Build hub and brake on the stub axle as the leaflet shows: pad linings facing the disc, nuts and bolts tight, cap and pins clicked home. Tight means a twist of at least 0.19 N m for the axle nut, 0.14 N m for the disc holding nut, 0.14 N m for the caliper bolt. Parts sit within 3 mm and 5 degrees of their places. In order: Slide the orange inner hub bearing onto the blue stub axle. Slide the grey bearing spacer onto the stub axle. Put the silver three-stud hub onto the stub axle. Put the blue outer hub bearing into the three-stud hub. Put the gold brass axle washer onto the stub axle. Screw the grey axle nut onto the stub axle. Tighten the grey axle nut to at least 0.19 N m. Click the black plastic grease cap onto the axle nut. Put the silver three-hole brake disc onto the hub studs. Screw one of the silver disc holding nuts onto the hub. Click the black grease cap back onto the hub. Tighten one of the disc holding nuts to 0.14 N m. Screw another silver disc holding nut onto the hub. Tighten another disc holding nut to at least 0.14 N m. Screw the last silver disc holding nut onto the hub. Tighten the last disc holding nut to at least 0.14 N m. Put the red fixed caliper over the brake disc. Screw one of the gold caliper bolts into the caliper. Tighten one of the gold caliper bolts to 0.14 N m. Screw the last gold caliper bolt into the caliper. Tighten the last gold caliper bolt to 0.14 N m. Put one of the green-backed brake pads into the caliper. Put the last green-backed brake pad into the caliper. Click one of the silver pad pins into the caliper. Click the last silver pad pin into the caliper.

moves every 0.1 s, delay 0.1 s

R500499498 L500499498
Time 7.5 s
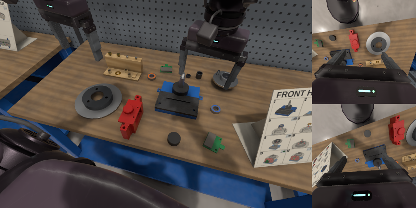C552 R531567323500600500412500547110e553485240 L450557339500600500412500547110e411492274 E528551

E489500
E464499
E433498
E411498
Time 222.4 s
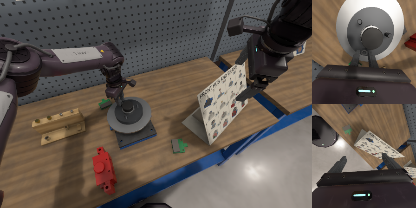C551 R559571328500596529520472594110e612510257 L454645372500600501466501406025e427543307 E500550

L506484493499483500500
L511494489500471500500
L514500486500465500500
L515500486500463500500
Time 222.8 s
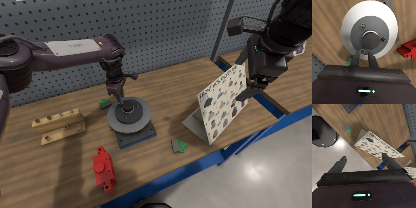C551 R558571328500596529520472594110e612510257 L458640369500600500497500400025e425543306 E500550

L513499488500468500500
L510500490500475500500
L506503494500484500500
L503506496500492500500
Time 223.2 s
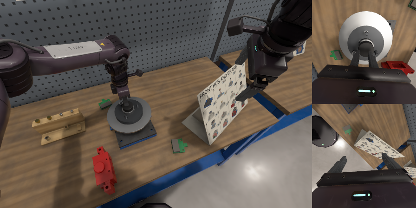C551 R558571328500596529520472594110e612510257 L464640365500600500540500408025e424545306 E500550

L500507497
L499507498
L499506499
L500505499
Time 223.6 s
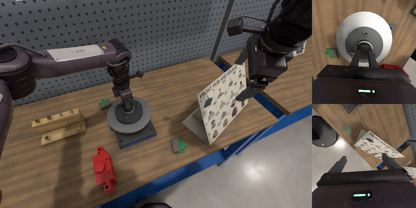C551 R558571328500596529520472594110e612510257 L464643364500600500544500410025e425547307 E500550

hold
hold
hold
L499507499
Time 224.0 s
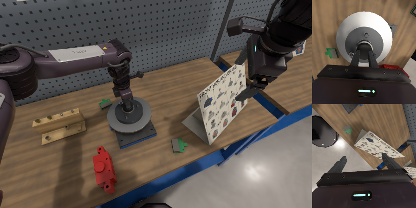C551 R558571328500596529520471594110e612510258 L464643365500600500544500410025e425547308 E500550

L499507499
hold
hold
hold
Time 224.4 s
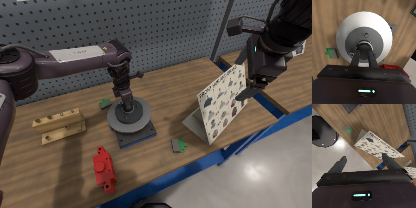C551 R558571329500596529520471594110e612510259 L464643365500600500544500410025e425547308 E500550

L499499499
L499489499
L499477499500497500500
L499470498500492500503
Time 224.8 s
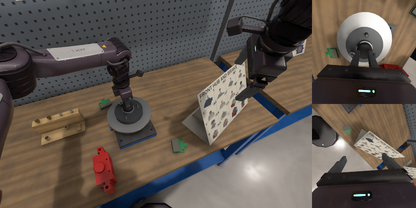C551 R558571328500596529520472594110e612509257 L464638364500600500545500411025e424545306 E500550

L498480497500478500500e502489499
L496492499500463500500e503496500
L496499502500455500500e504501501
L495500503500452500500e503502501
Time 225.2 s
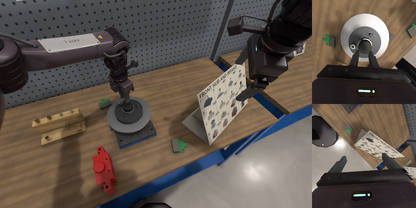C551 R558570328500596529520471594110e612509258 L463633365500600500582500443028e424542306 E500550

L495500502500451500500e503501501
L496500501500451500500e502504501
L496499501501451500500e502503501
L495499501500451500500e504500501
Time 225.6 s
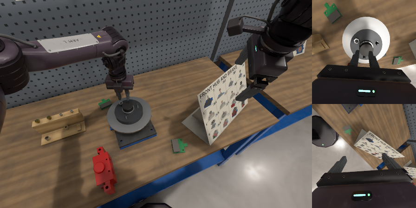C551 R558571328500596529520472594110e612509257 L461634366500600500599500514028e423542306 E500550

L495499501500451500500e506501502
L496499502500452500500e505504502
L496500501500452500500e505503502
L495500501500451500500e504500501
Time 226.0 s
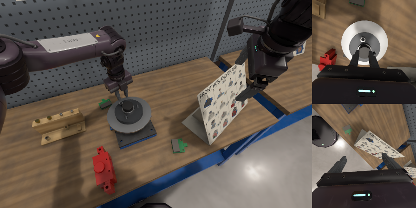C551 R558571328500596529520472594110e612510257 L460634368500600500563500577028e424542306 E500550

L495499501500451500500e505504502
L496498501500451500500e505504502
L496499501500451500500e505504502
L496499501500451500500e506502502
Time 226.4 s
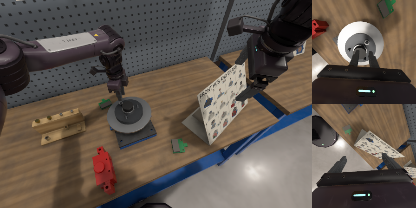C551 R558571328500596529520471594110e612509257 L458633369500600500493500600028e424543306 E500550

L495500501500451500500e506502502
L496499502500451500500e506503502
L496500501500452500500e506503502
L496500500500452500500e503503501
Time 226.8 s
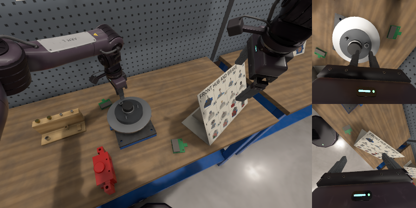C551 R558571328500596529520472594110e612510257 L456633370500600500427500569028e424543306 E500550

L496499501500451500500e503503501
L495500501500452500500e506503502
L496502501500457500500e506504502
L497505500500464500500e505506502
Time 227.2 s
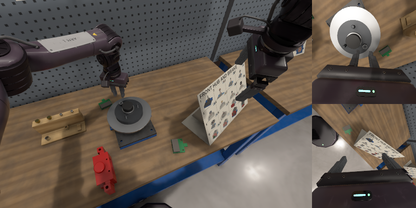C551 R558571328500596529520472594110e612510257 L455634372500600500400500504028e424544306 E500550

L498511499500478500500e504508502
L499514499500491500500
L499510499500497500500
hold
